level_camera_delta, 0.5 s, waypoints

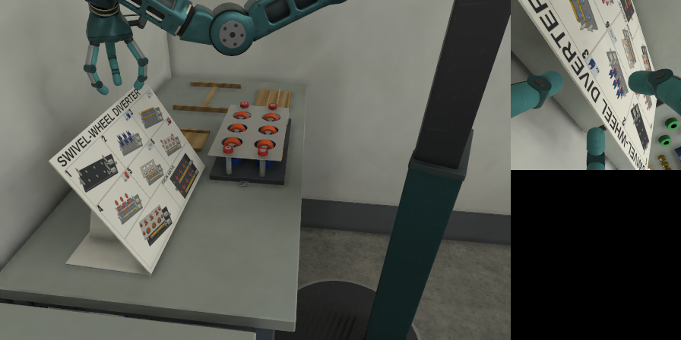R -301 322 845, 5 99 -11, 41 -12 -91, 65, tips 0 -41 153, 35 20 152, -35 20 153. Base. Camera 632, 0 55 84, 100 -1 0

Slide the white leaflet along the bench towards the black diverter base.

R593506441512437522500t500500500i500500500m499500500 B500500500
